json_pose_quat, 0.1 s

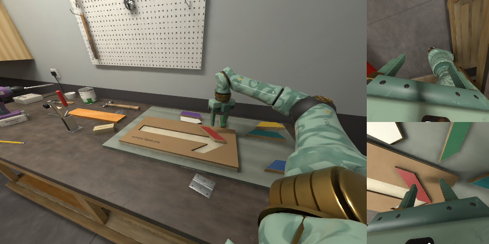R 427 -548 97, -1 -1 -100, -45 -89 1, 57. L 376 317 214, 0 0 -100, 0 -100 0, 110. Base. Head -43 31. Camera 165 -62 416, 62 -58 -52, -68 -73 0
{"right": {"position": [0.427, -0.548, 0.097], "rotation": [0.006, 0.973, -0.231, -0.004], "gripper": 0.057}, "left": {"position": [0.376, 0.317, 0.214], "rotation": [0.001, -1.000, 0.000, 0.000], "gripper": 0.110}, "base": [0.000, 0.000, 0.000], "head": [-0.752, 0.545]}

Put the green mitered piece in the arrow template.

{"right": {"position": [0.442, -0.591, 0.097], "rotation": [0.006, 0.951, -0.310, -0.004]}, "left": {"position": [0.376, 0.318, 0.214]}}
